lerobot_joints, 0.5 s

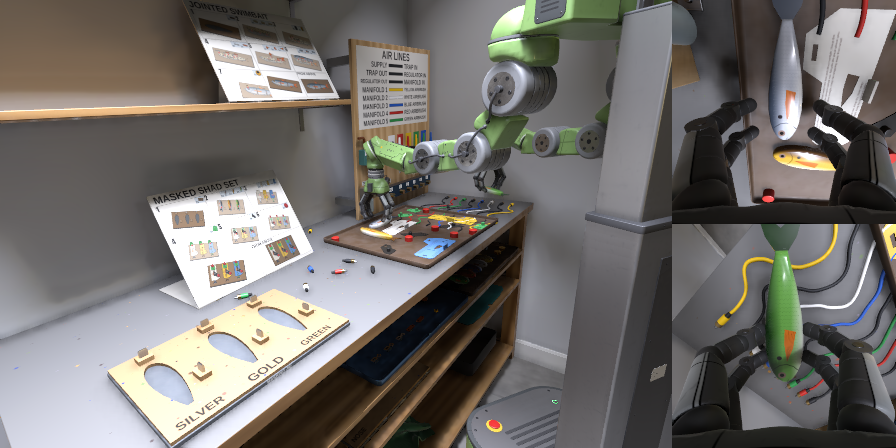R joints 4 29 44 32 131 133 46, 639 -239 90, 0 0 -100, 15 99 0, 38, tips 18 -27 146, 18 27 146, -18 28 146, -18 -27 146. L joints 8 33 36 29 41 -121 64, 646 277 44, 0 0 -100, -86 -51 0, 62, tips 18 40 147, 18 -38 146, -18 -38 146, -18 38 147. Torso joints 675. Base. Camera -587 864 439, 90 -31 -29, -34 -94 -6
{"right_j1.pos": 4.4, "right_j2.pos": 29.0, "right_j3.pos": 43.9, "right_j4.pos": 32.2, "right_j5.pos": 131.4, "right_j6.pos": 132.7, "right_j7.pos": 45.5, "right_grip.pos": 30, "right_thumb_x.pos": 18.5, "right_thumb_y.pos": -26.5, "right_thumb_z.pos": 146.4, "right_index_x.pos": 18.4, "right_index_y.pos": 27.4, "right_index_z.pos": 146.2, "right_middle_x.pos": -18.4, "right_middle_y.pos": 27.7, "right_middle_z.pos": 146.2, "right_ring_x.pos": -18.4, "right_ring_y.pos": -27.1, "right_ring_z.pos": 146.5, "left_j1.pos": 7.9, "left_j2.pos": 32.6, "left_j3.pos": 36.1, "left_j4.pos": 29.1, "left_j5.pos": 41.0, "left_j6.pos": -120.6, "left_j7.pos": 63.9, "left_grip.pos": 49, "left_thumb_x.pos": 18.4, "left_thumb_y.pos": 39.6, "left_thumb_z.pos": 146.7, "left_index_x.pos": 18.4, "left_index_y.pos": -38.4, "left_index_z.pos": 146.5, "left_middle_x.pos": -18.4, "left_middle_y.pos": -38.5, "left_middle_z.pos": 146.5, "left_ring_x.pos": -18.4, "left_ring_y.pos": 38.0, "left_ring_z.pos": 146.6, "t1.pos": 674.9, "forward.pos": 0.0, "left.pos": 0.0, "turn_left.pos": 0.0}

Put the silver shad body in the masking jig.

{"right_j1.pos": 4.4, "right_j2.pos": 29.0, "right_j3.pos": 43.9, "right_j4.pos": 32.2, "right_j5.pos": 131.3, "right_j6.pos": 132.7, "right_j7.pos": 45.5, "right_grip.pos": 18, "right_thumb_x.pos": 18.4, "right_thumb_y.pos": -15.5, "right_thumb_z.pos": 143.5, "right_index_x.pos": 18.4, "right_index_y.pos": 11.5, "right_index_z.pos": 141.8, "right_middle_x.pos": -18.4, "right_middle_y.pos": 11.7, "right_middle_z.pos": 141.8, "right_ring_x.pos": -18.4, "right_ring_y.pos": -10.8, "right_ring_z.pos": 141.8, "left_j1.pos": 7.9, "left_j2.pos": 33.3, "left_j3.pos": 33.0, "left_j4.pos": 29.0, "left_j5.pos": 38.9, "left_j6.pos": -116.8, "left_j7.pos": 62.3, "left_grip.pos": 41, "left_thumb_x.pos": 18.4, "left_thumb_y.pos": 33.1, "left_thumb_z.pos": 146.8, "left_index_x.pos": 18.4, "left_index_y.pos": -33.4, "left_index_z.pos": 146.4, "left_middle_x.pos": -18.4, "left_middle_y.pos": -33.5, "left_middle_z.pos": 146.4, "left_ring_x.pos": -18.4, "left_ring_y.pos": 32.9, "left_ring_z.pos": 146.7, "t1.pos": 674.9, "forward.pos": -0.1, "left.pos": 0.0, "turn_left.pos": 0.0}
